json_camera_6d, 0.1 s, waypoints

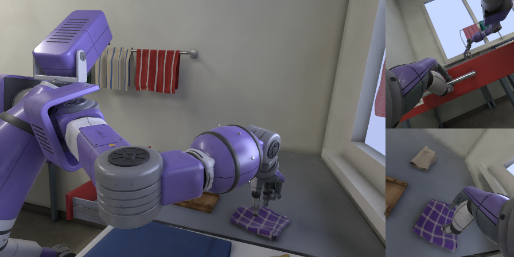R 182 206 659, -6 98 21, 62 -13 77, 31, tips 15 15 124, 15 78 125, 6 44 75, -10 41 66. L -373 202 1134, 60 74 -31, -66 67 33, 0, tips 14 -45 123, 21 -55 125, 4 -51 123, -12 -48 120. Base. Camera 1157, 6 -98 -21
{"right": {"position": [0.182, 0.206, 0.659], "rotation": [-0.781, -0.178, 0.598, 0.621, -0.127, 0.773], "gripper": 0.031, "thumb": [0.015, 0.015, 0.124], "index": [0.015, 0.078, 0.125], "middle": [0.006, 0.044, 0.075], "ring": [-0.010, 0.041, 0.066]}, "left": {"position": [-0.373, 0.202, 1.134], "rotation": [-0.452, -0.015, -0.892, -0.663, 0.674, 0.325], "gripper": 0.000, "thumb": [0.014, -0.045, 0.123], "index": [0.021, -0.055, 0.125], "middle": [0.004, -0.051, 0.123], "ring": [-0.012, -0.048, 0.120]}, "base": [0.000, 0.000, 0.000]}

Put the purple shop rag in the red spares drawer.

{"right": {"position": [0.182, 0.212, 0.660], "rotation": [-0.781, -0.178, 0.598, 0.621, -0.128, 0.773], "gripper": 0.031, "thumb": [0.015, 0.015, 0.124], "index": [0.015, 0.078, 0.125], "middle": [0.006, 0.043, 0.075], "ring": [-0.010, 0.040, 0.066]}, "left": {"position": [-0.374, 0.201, 1.134], "rotation": [-0.451, -0.016, -0.893, -0.666, 0.672, 0.324], "gripper": 0.000, "thumb": [0.016, -0.061, 0.116], "index": [0.020, -0.046, 0.122], "middle": [0.004, -0.049, 0.123], "ring": [-0.012, -0.048, 0.120]}, "base": [0.000, 0.000, 0.000]}
